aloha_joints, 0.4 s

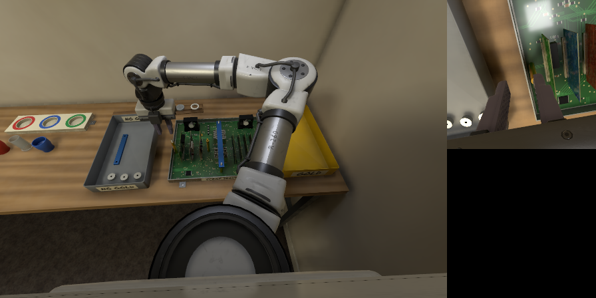R joints 32 103 -90 110 -78 85 76, 666 190 945, 0 0 -100, 3 -100 0, 30. Torso joints 630. Base. Head -2 54. Camera 243 -3 1411, 58 -2 -81, -4 -100 0
[0.552, 1.795, -1.577, 1.921, -1.360, 1.490, 1.331, 0.27, 0.630, 0.000, 0.000, 0.000, -0.039, 0.951]

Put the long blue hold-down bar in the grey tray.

[0.845, 1.792, -1.554, 2.051, -1.365, 1.486, 1.170, 0.31, 0.630, 0.000, 0.000, 0.000, -0.039, 0.950]
